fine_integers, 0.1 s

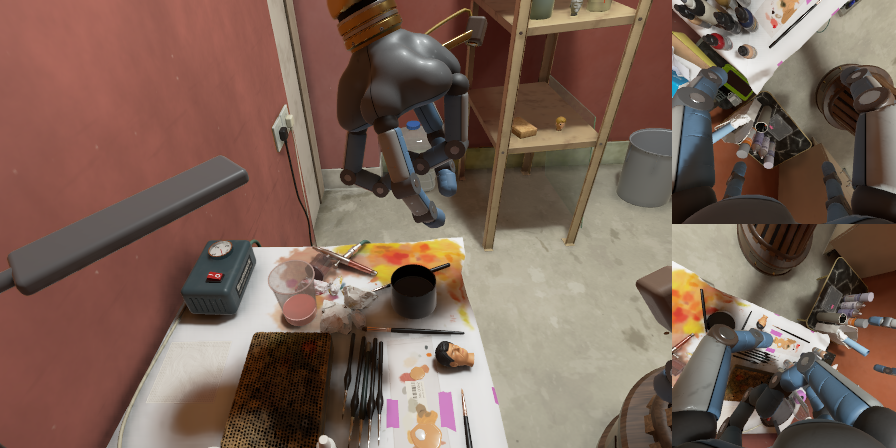R 746 -61 1078, -32 29 -90, 41 90 14, 50, tips 0 -35 177, -26 0 113, 0 35 179, -34 0 133. L 623 272 1052, 0 0 -100, 0 -100 0, 195, tips 0 110 179, 110 0 179, 0 -110 179, -110 0 179. Camera 836 316 1355, 7 -78 -62, -99 1 -12
74639,-6073,107769,-5340,-26894,-3167,5019,0,-3524,17712,-2584,-14,11342,-1,3455,17885,-3442,15,13250,62348,27223,105247,-31403,19,28,19540,0,10973,17884,10980,0,17880,0,-10981,17880,-10983,2,17879

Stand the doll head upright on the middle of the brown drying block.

74604,-6112,107450,-5340,-26894,-3158,4960,0,-3521,17775,-2560,-17,11399,-1,3416,17870,-3425,18,13232,62331,27240,105251,-31403,13,23,19540,0,10973,17884,10980,0,17880,0,-10981,17880,-10984,2,17879
